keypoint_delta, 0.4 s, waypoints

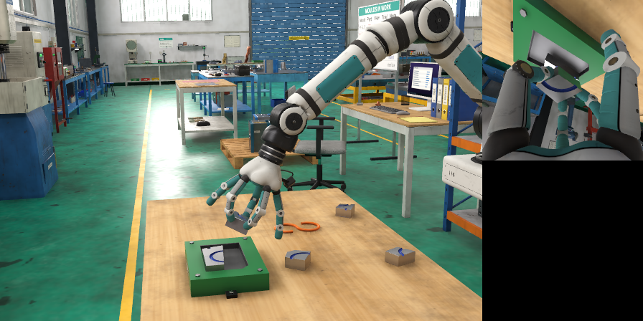R -6 388 1151, -44 89 -12, -18 -22 -96, 53, tips 0 -36 146, 89 -29 145, 20 27 145, -20 27 146, -90 -29 145. Base. Camera 520, 0 21 98, 100 2 0

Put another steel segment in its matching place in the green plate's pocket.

R452497521543511479487504543t500518493i500500500m499488496r500486495l500500500 B500500500
